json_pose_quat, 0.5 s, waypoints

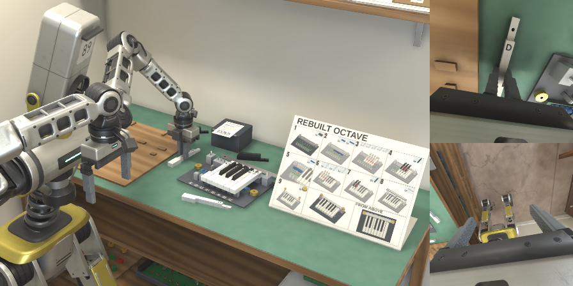R 322 -113 341, 0 0 -100, 0 -100 0, 110. L 48 594 17, 0 -1 -100, 99 -11 0, 13. Base. Camera 1098 -967 1033, -45 77 -46, 86 52 2
{"right": {"position": [0.322, -0.113, 0.341], "rotation": [0.001, -1.000, 0.000, 0.000], "gripper": 0.110}, "left": {"position": [0.048, 0.594, 0.017], "rotation": [0.002, 0.746, 0.666, -0.002], "gripper": 0.013}, "base": [0.000, 0.000, 0.000]}

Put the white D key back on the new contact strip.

{"left": {"position": [0.052, 0.593, 0.059], "gripper": 0.000}}
